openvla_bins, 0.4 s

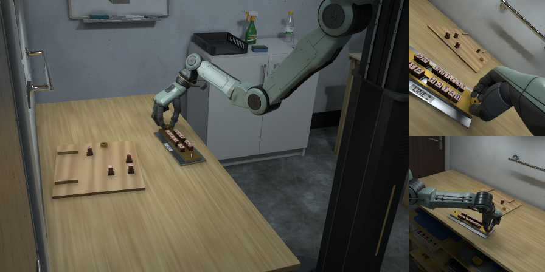R -146 -47 1765, -6 90 43, -90 13 -41, 15, tips 20 38 149, 30 72 150, 8 72 150, -13 52 67. Base. Camera 774, 4 -90 -43

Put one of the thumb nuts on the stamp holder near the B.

128 128 128 128 128 128 35 125 110 133 130 139 131 128 134 130 128 128 128 128 128 128
